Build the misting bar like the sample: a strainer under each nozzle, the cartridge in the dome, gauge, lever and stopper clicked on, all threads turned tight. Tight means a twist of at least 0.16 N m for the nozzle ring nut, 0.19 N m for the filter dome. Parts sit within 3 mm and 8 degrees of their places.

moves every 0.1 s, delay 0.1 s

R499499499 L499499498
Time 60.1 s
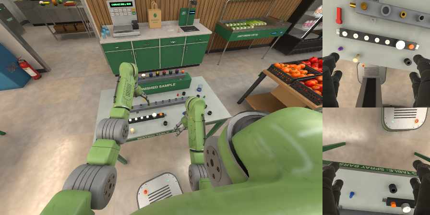C553 R538667329500600500408500462126t518426647i518574647m482574647r482426647e539631256 L455646367500600500592500539126t518574647i518426647m482426647r482574647e451599291 E478553

L492499495500498500500
L482499490500494500500
R500499498 L468499483500491500500
L457499477500488500500
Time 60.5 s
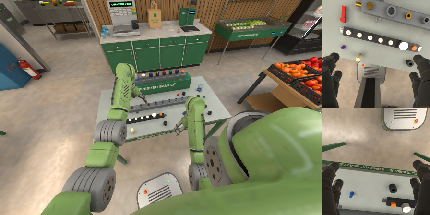C553 R538667329500600500408500462126t518426647i518574647m482574647r482426647e539630256 L450646364500600500590500544126t518574647i518426647m482426647r482574647e449601290 E478553

R499499498 L451500473500486500500
L450500472500486500500
Re500501501 L450500472499486500500e478502480
L451499471499486500500
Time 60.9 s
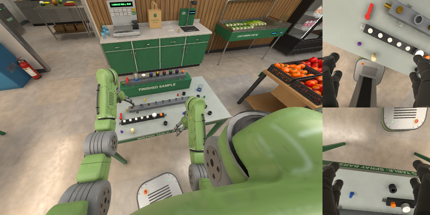C553 R538667329500600500408500461126t518426647i518574647m482574647r482426647e539631257 L429646353500600501579499561126t518574647i518426647m482426647r482574647e441606281 E478553

L452499469499486500500
L453500468499486500500
L455499466500486501500
L457500464500486501500
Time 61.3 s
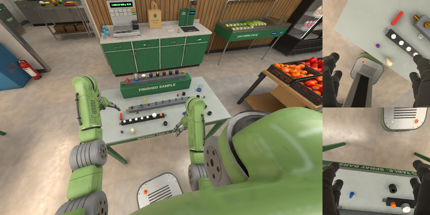C553 R538668329500600500408500462126t518426647i518574647m482574647r482426647e539632257 L408647340501600501564499577126t518574647i518426647m482426647r482574647e432608271 E478553

L458500461499485500500
L460499460499486500500
L464500458499486501500
L467500456499486501500
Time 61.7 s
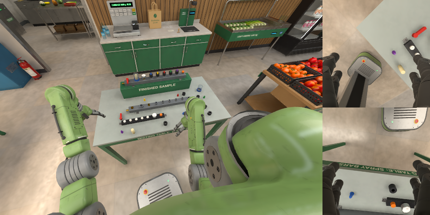C553 R539668329500600500408500462126t518426647i518574647m482574647r482426647e539632257 L390647323500600501546499589126t518574647i518426647m482426647r482574647e427610261 E478553

L470500456499486500500
L471499457499486500500
L471500461499486500500
L469500465499486500500
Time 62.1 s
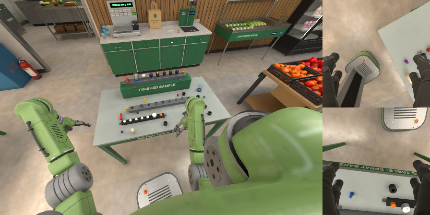C553 R538668330500600500408500462126t518426647i518574647m482574647r482426647e539632257 L377647304500600501525499597126t518574647i518426647m482426647r482574647e424611250 E478553

L468500466500486500500
L469500465500486501500
L472501463499486501500
L474502461499486500500
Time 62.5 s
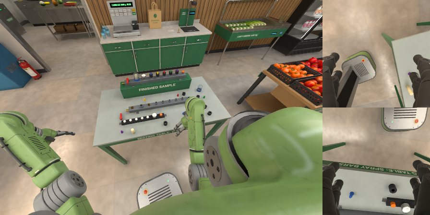C553 R539668330500600500408500462126t518426647i518574647m482574647r482426647e539632257 L362647287500600501501499600126t518574647i518426647m482426647r482574647e419611242 E478553

L477503460500486500500
L480505459500486501500
L483506458499486501500
L486507457499486500500
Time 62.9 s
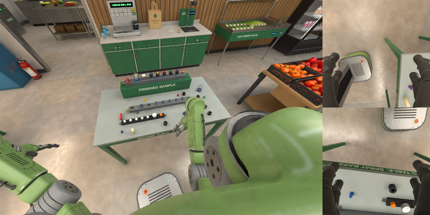C553 R539668330500600500408500462126t518426647i518574647m482574647r482426647e539632257 L353650269500600501480499598126t518574647i518426647m482426647r482574647e417614236 E478553

L491509456499486500500
L497510456500486500500
L508511459500486500500
L520511462499486501500
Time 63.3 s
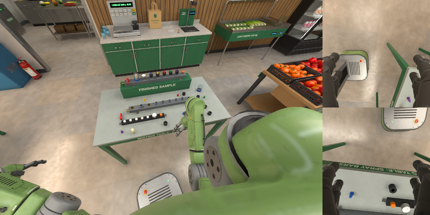C553 R539668330500600500408500462126t518426647i518574647m482574647r482426647e540632257 L352654250500600501459499591126t518574647i518426647m482426647r482574647e421618229 E478553

L529511466499486501500
L533512469499486500500
L526519472499486499500
L513529474499487499500
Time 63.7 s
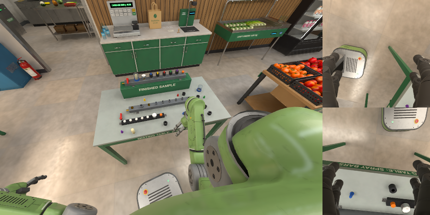C553 R538668330500600500408500462126t518426647i518574647m482574647r482426647e539632258 L362659238499600501443499582126t518574647i518426647m482426647r482574647e432622224 E478553

L504533480500490499500
L500530489500495500500
L499519496499498500500
L500507498
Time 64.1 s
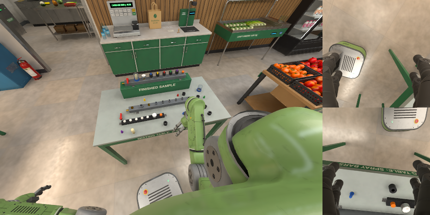C553 R539668330500600500408500462126t518426647i518574647m482574647r482426647e540632258 L364673231500600500433500574126t518574647i518426647m482426647r482574647e438632222 E478553

L501500499500500500500
L502499500
hold
hold
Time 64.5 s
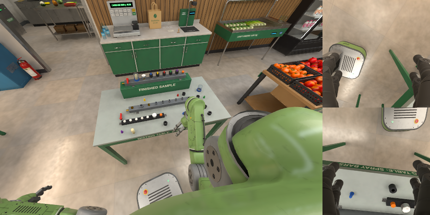C553 R538668330500600500408500462126t518426647i518574647m482574647r482426647e539632257 L364673231500600500433500574126t518574647i518426647m482426647r482574647e437632222 E478553

Re500504502
hold
hold
hold
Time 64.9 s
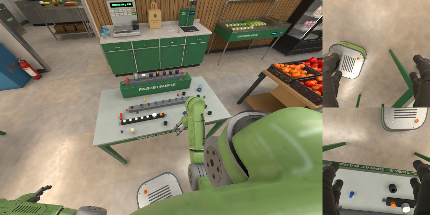C553 R538667330500600500408500461126t518426647i518574647m482574647r482426647e539632258 L364672231500600500433500574126t518574647i518426647m482426647r482574647e438632222 E478553

hold
B502500499
B510501495
B521501490
B532502485
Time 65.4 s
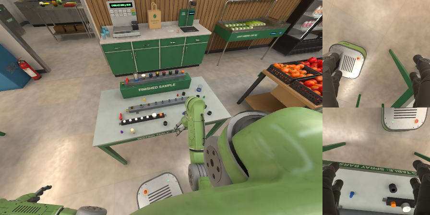C553 R538667331500600500408500461126t518426647i518574647m482574647r482426647e538632261 L364672232500600501433499574126t518574647i518426647m482426647r482574647e436632226 E478553

B542502480
B549502477
B552502475
B552502475
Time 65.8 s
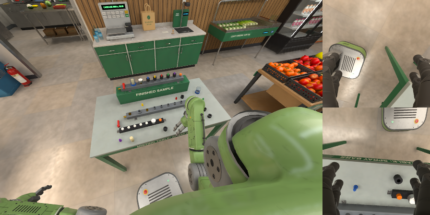C553 R538667330500600500408500461126t518426647i518574647m482574647r482426647e539632261 L364672232500600500433500574126t518574647i518426647m482426647r482574647e436632226 E478553

B550502476
B546502478
B539502481
B530501486
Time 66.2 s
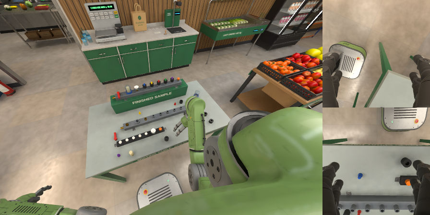C553 R539667329500600500408500462126t518426647i518574647m482574647r482426647e539632258 L365672231500600500433500574126t518574647i518426647m482426647r482574647e437632223 E478553

B519501491
hold
L502498496
hold
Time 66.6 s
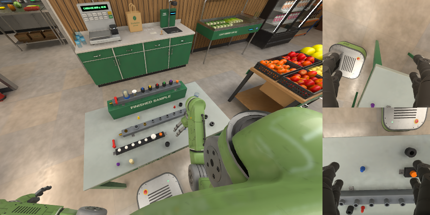C553 R539668328500600499408500462126t518426647i518574647m482574647r482426647e540632255 L365672229500600500433500574126t518574647i518426647m482426647r482574647e439632219 E478553

hold
hold
hold
hold
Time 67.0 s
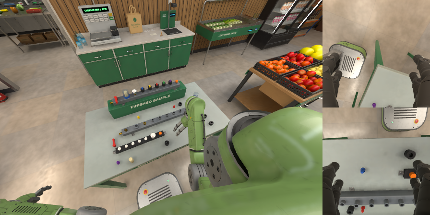C553 R538667330500600500408500461126t518426647i518574647m482574647r482426647e539632259 L364672232500600500433499574126t518574647i518426647m482426647r482574647e437632223 E478553

hold
hold
hold
E502501
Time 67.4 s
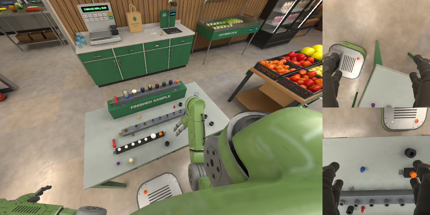C553 R538668330500600500408500461126t518426647i518574647m482574647r482426647e539632257 L364672231500600500433500574126t518574647i518426647m482426647r482574647e438632222 E478553

E515512
E535528
E548539
E543534
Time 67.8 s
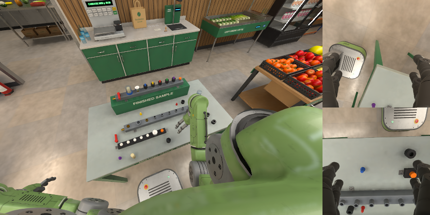C557 R547666327500600500405500469126t518426647i518574647m482574647r482426647e542630255 L365671243500600500439500579126t518574647i518426647m482426647r482574647e437630228 E483556

hold
hold
hold
hold
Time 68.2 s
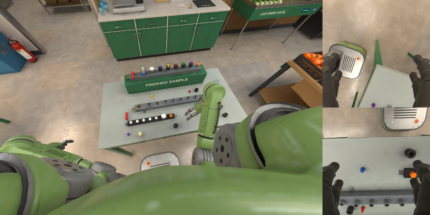C562 R558664322500600500402500481126t518426647i518574647m482574647r482426647e544629251 L368669260500600500449500586126t518574647i518426647m482426647r482574647e437629237 E489562

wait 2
R500500500
R496500505500501500500t500506500i500494500m500494500r500506500
R492500510500502500500t500512500i500489500m500489500r500511500e502498508
R490499514500503500500t500511500i500489500m500489500r500511500e502496510
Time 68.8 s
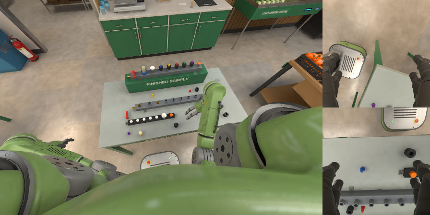C562 R557664323500600500402500482126t518427647i518572647m482572647r482428647e545629252 L368669261500600500449500586126t518574647i518426647m482426647r482574647e437629237 E490562

R488499515500503500500t500509499i500489499m500489499r500511499e501495511 Le500500500
R488500516501504500500t500506500i500489500m500489500r500511500e501496512 Le500502500
R487500517501504500500t500505500i500489500m500489500r500511500
R485499517500503501500t500506500i500488500m500488500r500512500
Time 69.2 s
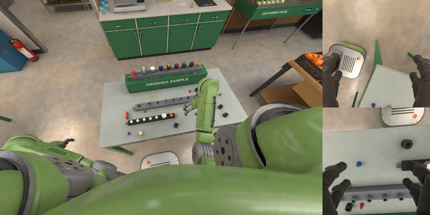C562 R551665330500600500401500488098t518442647i518556647m482556647r482444647e545628259 L368670260500600500449500586126t518574647i518426647m482426647r482574647e437630237 E490562

R483499518500503501500t500507500i500489500m500489500r500511500
R479499521501504500500t500508500i500489500m500489500r500511500
R476499520501504500500t500508500i500488500m500488500r500512500
R474499507501504500500t500508500i500488500m500488500r500512500
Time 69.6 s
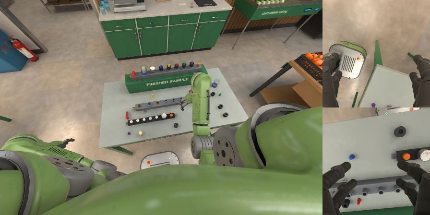C562 R544665338500600500400500492080t518449647i518544647m482544647r482456647e544628266 L368670261500600500449500586126t518574647i518426647m482426647r482574647e437630237 E490562

R474500491501504501500t500509500i500488500m500488500r500512500
R477499474500503501500t500509500i500488500m500488500r500512500
R480499464500503500500t500511500i500490500m500490500r500510500
R475499466500504500500t500512500i500494500m500494500r500506500
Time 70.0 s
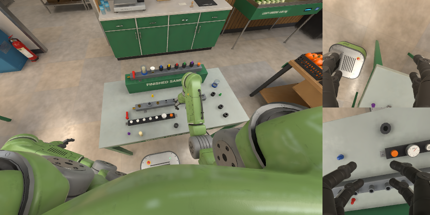C563 R533665335500600500400500498055t518459647i518531647m482531647r482469647e543629263 L368670260500600500449500586126t518574647i518426647m482426647r482574647e438630236 E490562

R468500476500504501500t500512500i500496500m500496500r500504500
R458501490500504501500t500503499i500494498m500494498r500506498
R451501501499504501500t500514496i500477492m500477492r500523492
R448500506499504501500t500504500i500501500m500501500r500500501
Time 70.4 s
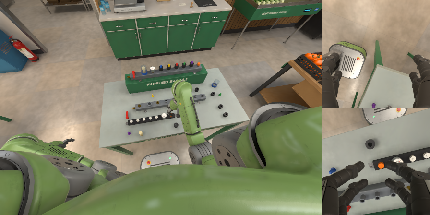C562 R519665326500600501400500504035t518472647i518523647m482523647r482477647e543631258 L368670261500600500449500586126t518574647i518426647m482426647r482574647e437630237 E490562

R447500506500503501500t500509498i500491497m500491497r500509497
R448502505500503501500t500498502i500512504m500512504r500488504
R448504504500504501500t500498501
R449507504500504501500
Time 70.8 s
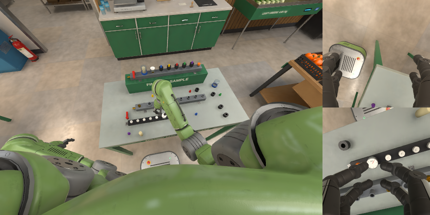C562 R493666327501600500401501510022t518479646i518517645m482517645r482483645e532632269 L368670260500600500449500586126t518574647i518426647m482426647r482574647e438630237 E490562

R450511505500503501500
R453518505501503501500
R458523504501504501500
R470527503501504502500
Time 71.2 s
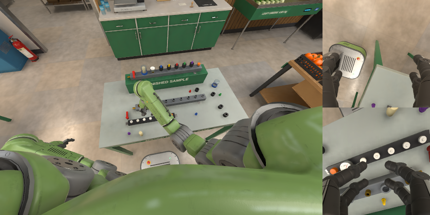C562 R474672329501600500401501515031t518477646i518523647m482523647r482477647e523634276 L368670260500600500449500586126t518574647i518426647m482426647r482574647e438630237 E490562

R482527502501503502500
R492522500500502502500
R498515500
R501508500501501501500
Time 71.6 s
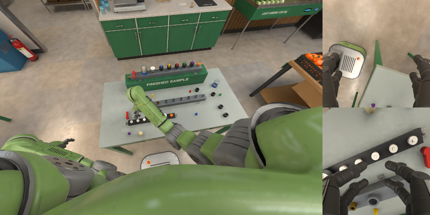C562 R464684329500600500402501520031t518477646i518523647m482523647r482477647e519637277 L368670260500600500449500586126t518574647i518426647m482426647r482574647e438630237 E490562

hold
hold
hold
R501499500
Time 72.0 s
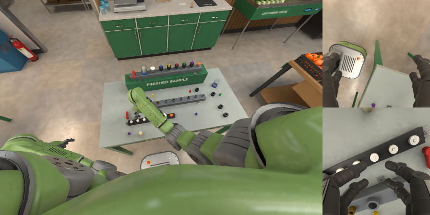C562 R464685330500600500402500521031t518477646i518523647m482523647r482477647e519637277 L368670260500600500449500586126t518574647i518426647m482426647r482574647e438630237 E490562

hold
R502498500
hold
R502499499
hold
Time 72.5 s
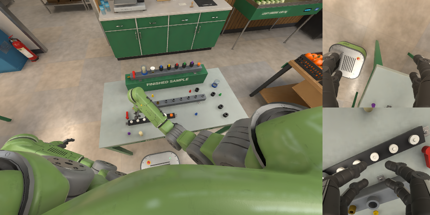C562 R464685330500600500402500521031t518477646i518523647m482523647r482477647e519637277 L368670260500600500449500586126t518574647i518426647m482426647r482574647e438630237 E490562

hold
R503508499
R504516499499500500500
R503519498
R502517499
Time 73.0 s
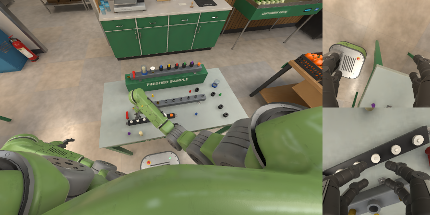C562 R465689330500600500402500520031t518477646i518523647m482523647r482477647e519638277 L368670260500600500449500586126t518574647i518426647m482426647r482574647e438630237 E490562

R501515499
R501512500
R501510499
R501508499t500502501i500497500m500497500r500504500
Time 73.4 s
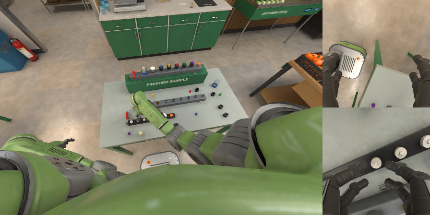C562 R465696330500600499402500521031t518477646i518523647m482523647r482477647e520638276 L368670260500600500449500586126t518574647i518426647m482426647r482574647e438630237 E490562

R501505499t500504501i500495500m500495500r500506500
R501503499t500505500i500494500m500494500
Rt500506500i500494500m500494500r500506500
Rt500503499i500497499m500497499r500504499
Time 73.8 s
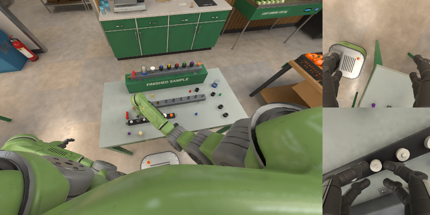C562 R465699329500600499402500521022t518481647i518519647m482519647r482482647e520639276 L368670260500600500449500586126t518574647i518426647m482426647r482574647e438630237 E490562

Rt500507498i500492497m500492497r500509497
Rt500510496i500487495m500487495r500513495
Rt500511496i500485494m500486495r500514494
R502494500i500485494r500510496
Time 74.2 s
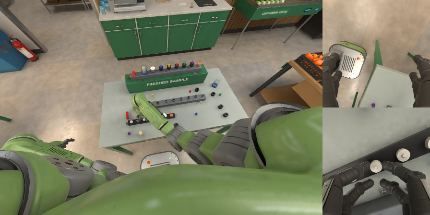C562 R465698329500600500402500521016t518484646i518516646m482509644r482492644e520639276 L368670260500600500449500586126t518574647i518426647m482426647r482574647e438630237 E490562

R501488500t500510496i500485495
R501483499t500509497i500487496m500497499r500504499
R502478500i500488496r500503499
R508471503t500508497i500489496m500498499r500502499
